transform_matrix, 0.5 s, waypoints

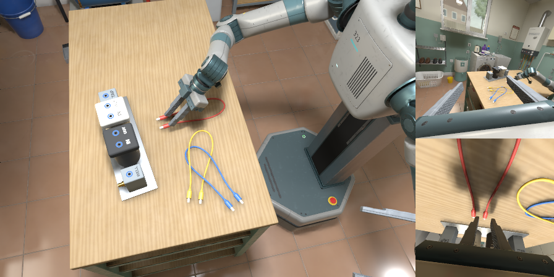R 694 -103 869, 62 11 -78, -17 99 0, 34. L 361 472 1148, 85 -48 -21, -40 -86 32, 128. Base. Camera 733 497 1802, -14 -46 -88, -97 23 4
right matrix: -0.765 -0.168 0.622 0.694 -0.130 0.986 0.106 -0.103 -0.631 0.000 -0.776 0.869; gripper: 0.034
left matrix: 0.332 -0.399 0.855 0.361 0.192 -0.858 -0.476 0.472 0.923 0.322 -0.208 1.148; gripper: 0.128
base: 0.000 0.000 0.000

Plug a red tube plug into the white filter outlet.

right matrix: -0.765 -0.156 0.625 0.705 -0.120 0.988 0.100 -0.101 -0.633 0.002 -0.774 0.839
left matrix: 0.331 -0.399 0.855 0.362 0.192 -0.859 -0.475 0.472 0.924 0.321 -0.208 1.148
